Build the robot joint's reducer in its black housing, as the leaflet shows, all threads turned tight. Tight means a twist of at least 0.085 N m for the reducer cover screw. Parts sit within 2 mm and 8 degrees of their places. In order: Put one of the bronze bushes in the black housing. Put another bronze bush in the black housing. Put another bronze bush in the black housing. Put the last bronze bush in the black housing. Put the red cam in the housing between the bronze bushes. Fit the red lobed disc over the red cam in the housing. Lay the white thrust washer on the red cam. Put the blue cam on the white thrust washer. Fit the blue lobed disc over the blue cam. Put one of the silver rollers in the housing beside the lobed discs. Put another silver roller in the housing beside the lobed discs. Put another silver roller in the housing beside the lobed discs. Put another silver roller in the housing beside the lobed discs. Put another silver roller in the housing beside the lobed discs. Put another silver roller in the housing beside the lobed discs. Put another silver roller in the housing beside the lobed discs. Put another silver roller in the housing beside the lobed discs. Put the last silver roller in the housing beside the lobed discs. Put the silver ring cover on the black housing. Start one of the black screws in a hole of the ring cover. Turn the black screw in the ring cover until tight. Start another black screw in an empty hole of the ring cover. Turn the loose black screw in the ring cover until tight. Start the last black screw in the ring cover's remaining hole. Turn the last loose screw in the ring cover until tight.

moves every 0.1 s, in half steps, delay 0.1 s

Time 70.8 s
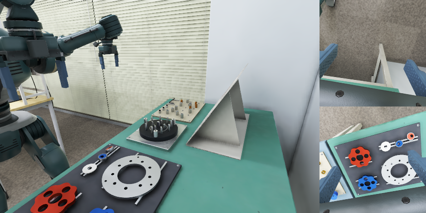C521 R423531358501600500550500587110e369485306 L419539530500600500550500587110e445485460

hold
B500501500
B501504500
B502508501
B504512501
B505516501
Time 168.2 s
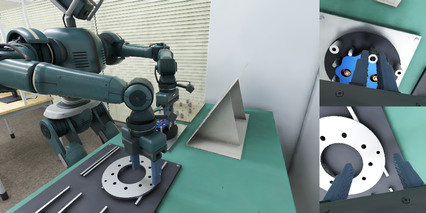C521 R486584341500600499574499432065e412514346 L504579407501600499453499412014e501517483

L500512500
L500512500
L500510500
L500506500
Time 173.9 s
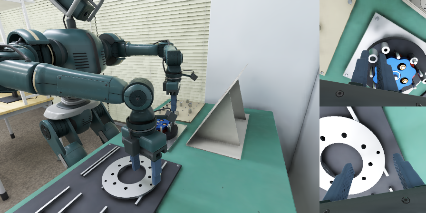C521 R486584341500600499574499432065e412514346 L511573429500600500479500402014e507513501

L450500412498484500500
L456500423498486500500
L464500437500490500500
L477504457500494500500
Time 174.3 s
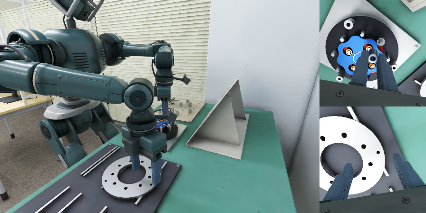C521 R486584341500600499574499432065e412514346 L500573409499600500492500400014e501514484

L486508475
L494508489
L499504496498500500500
hold
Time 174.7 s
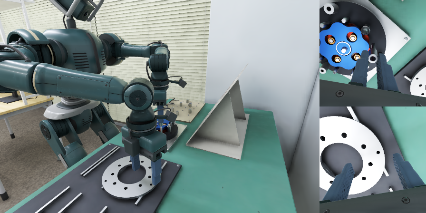C521 R486584341500600499574499432065e412514346 L496575402499600500495500400014e498515477

hold
hold
L500504500
L500506500
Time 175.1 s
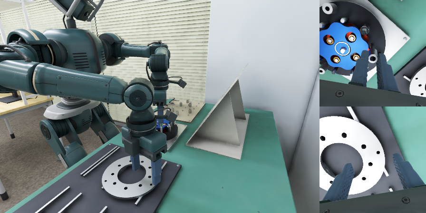C521 R486584341500600499574499432065e412514346 L496575402499600499495499400014e498515477

L500510500
L500510500
L500510500498500500500
L500510500496500499500
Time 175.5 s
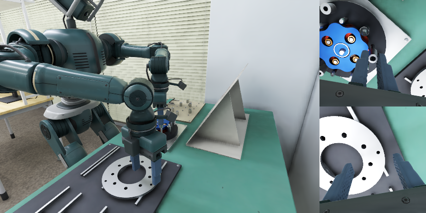C521 R486584341500600499574499432065e412514346 L496577402499600499495499400014e498516477

L500510500496500499500
L500512498
L500512498
L500512498
